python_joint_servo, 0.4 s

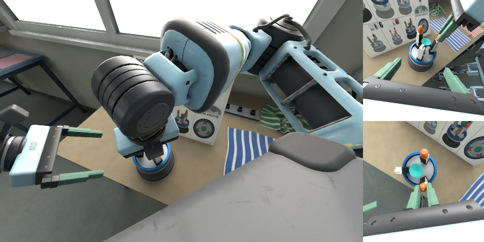R joints 130 19 -85 127 92 -93 109, 362 -29 983, 21 1 -98, -1 -100 -1, 17. L joints 119 62 -89 126 120 -46 -39, 411 107 989, -1 -78 -62, -100 2 0, 108. Torso joints 381. Base. Head -25 50. Camera 193 -32 1279, 58 -27 -77, -42 -91 0
right.servo_j([2.274, 0.331, -1.491, 2.211, 1.600, -1.632, 1.895])
right.gripper.move(0.017)
left.servo_j([2.079, 1.083, -1.558, 2.196, 2.101, -0.809, -0.685])
left.gripper.move(0.108)
torso.move(0.381)
base.move(0.000, 0.000, 0.000)
head.move(-0.435, 0.874)

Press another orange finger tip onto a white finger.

right.servo_j([2.282, 0.331, -1.479, 2.205, 1.618, -1.640, 1.890])
right.gripper.move(0.010)
head.move(-0.433, 0.875)
